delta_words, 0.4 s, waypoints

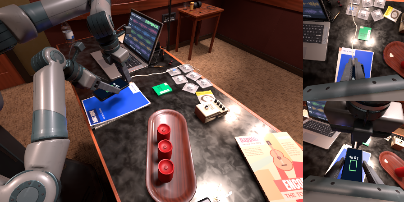R -182 439 539, 46 75 48, 72 0 -70, 73. L -121 441 602, 19 96 19, 72 -1 -69, 10. Camera 560, -1 70 71, 100 2 0

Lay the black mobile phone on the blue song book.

R right 4 away 5 tipaway 1 tipright 1 close 10 L left 9 near 10 tipnear 1 tipleft 1 close 10
